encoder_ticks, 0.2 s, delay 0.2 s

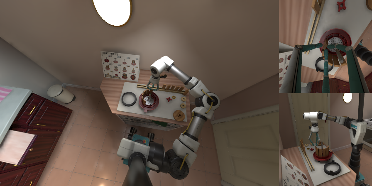R joints 110 21 -90 83 -78 96 64, 543 16 188, 4 0 -100, -100 2 -4, 16, tips 0 -19 199, 9 9 198, -9 9 198. Torso joints 302. Base. Camera 103 13 947, 43 13 -90, 28 -96 0
3300,2289,1023,2997,1158,3144,2778,16,0,-19,199,9,9,198,-9,9,198,302,0,0,2048

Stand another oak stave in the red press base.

3294,2324,1019,2865,1143,3179,2553,40,0,-28,199,23,13,199,-23,13,199,302,0,0,2048
